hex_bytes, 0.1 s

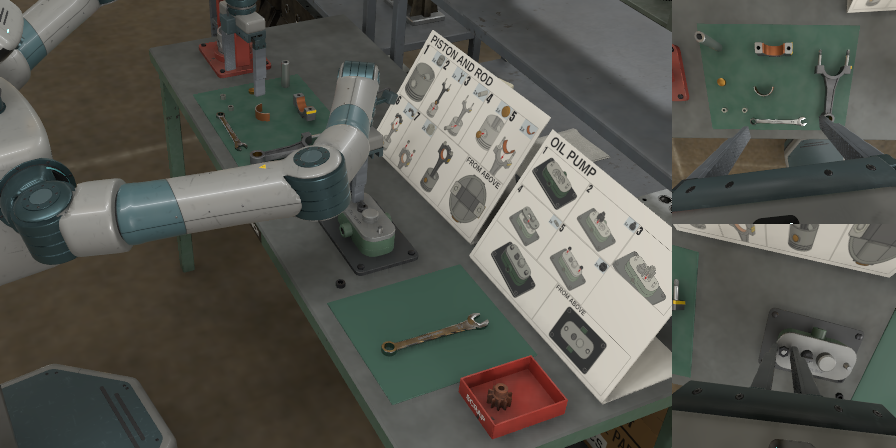R 59 1085 1508, 0 100 0, 51 0 -86, 24. L -188 1005 1837, 0 100 0, 55 0 -83, 128. Base. Camera 1958, 1 61 79, 100 -2 0

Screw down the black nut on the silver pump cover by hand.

800800800800800800CF8800800800800800800000800800800
